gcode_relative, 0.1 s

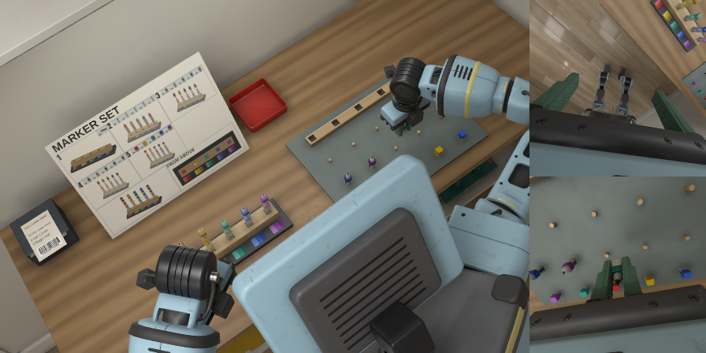R 317 -596 83, 1 -1 -100, -50 -87 0, 15. L 422 54 424, 0 0 -100, 0 -100 0, 110. Base. Camera 92 228 1481, 30 -36 -88, -89 -43 -13

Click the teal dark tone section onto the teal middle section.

T1 G91 G1 X13.2 Y18.9 Z7.7 A0.0 B0.0 C0.0 S0.0
